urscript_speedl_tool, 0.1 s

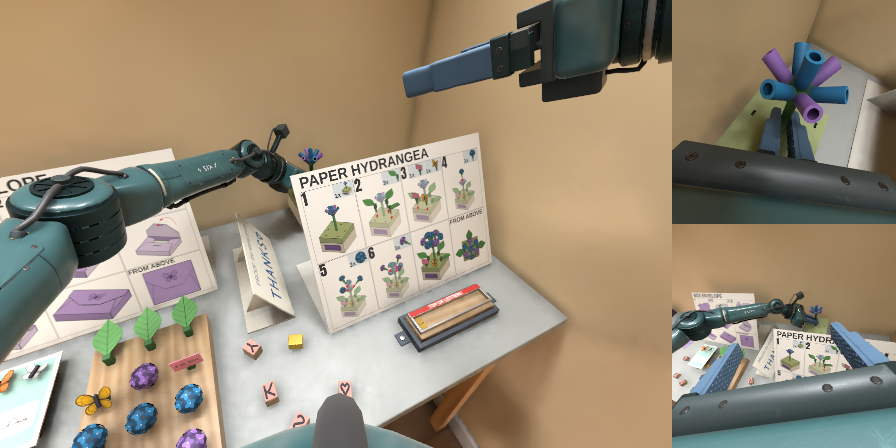R 111 63 310, -68 39 62, 67 -3 75, 110. L -63 389 633, 57 59 57, 71 0 -70, 10. Base. Head 1 40. Camera 508, 0 65 76, 100 0 0

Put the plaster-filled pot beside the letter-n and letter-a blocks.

speedl(in_tool([0.000, 0.000, 0.000, 0.00, 0.00, 0.00]), a=5) # right
rq_move(0) # right
speedl(in_tool([0.078, -0.001, -0.174, -0.10, -0.01, 0.06]), a=5) # left
rq_move(239) # left
set_base([0.000, 0.000, 0.00])
set_head([0.00, 0.00])
